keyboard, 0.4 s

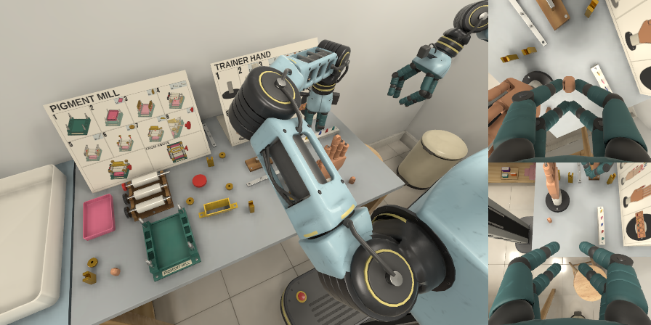R 444 440 579, -46 87 -20, -40 0 92, 26, tips 18 -21 131, 19 21 131, -19 21 131, -19 -21 131. L 195 517 546, -2 100 -1, 18 2 98, 11, tips 19 12 130, 19 -15 131, -19 -5 130, -19 5 130. Base. Camera 676, -3 79 62, 100 3 0

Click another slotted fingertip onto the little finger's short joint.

L> d41 r57 s45 k1 q15 x11
